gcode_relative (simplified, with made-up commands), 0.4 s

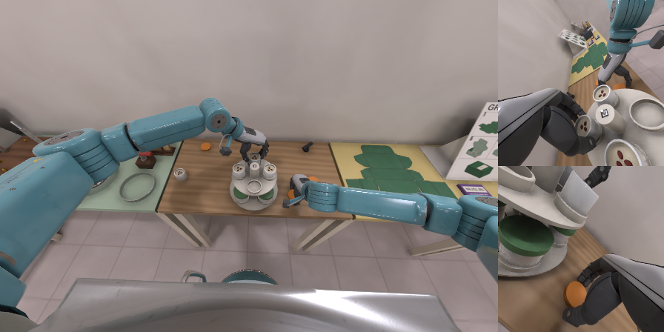R 438 -161 795, 0 0 -100, 100 1 0, 54, tips 15 12 125, 21 81 126, 4 81 125. L 514 -2 920, 0 -2 -100, -39 92 -1, 36, tips 15 -21 124, 21 -73 126, 4 -71 125. Base. Head 2 53. Camera 136 3 1372, 60 2 -80, 4 -100 0

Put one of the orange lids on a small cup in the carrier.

T1 G91 G1 X0.0 Y0.0 Z0.0 A0.0 B0.0 C0.0 S42.0
T1 M100 (thumb) 0.2 4.8 0.0
T1 M100 (index) 0.1 -6.6 0.0
T1 M100 (middle) 0.0 -6.5 0.0
T2 G91 G1 X0.0 Y0.0 Z0.0 A0.0 B0.0 C0.0 S45.2
T2 M100 (thumb) 0.7 7.8 0.2
T2 M100 (index) 0.1 -7.7 0.2
T2 M100 (middle) -0.2 -7.3 0.2
